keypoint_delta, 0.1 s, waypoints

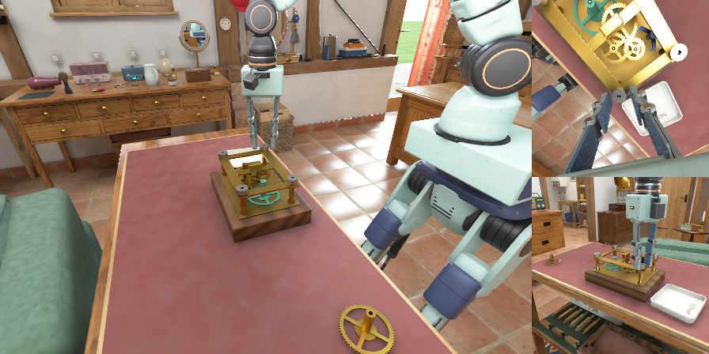R -9 292 675, 0 100 1, -100 0 4, 34. Base. Camera 428, -1 52 86, 100 1 0

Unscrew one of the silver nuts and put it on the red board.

R501501499488499465513500530 B500500500
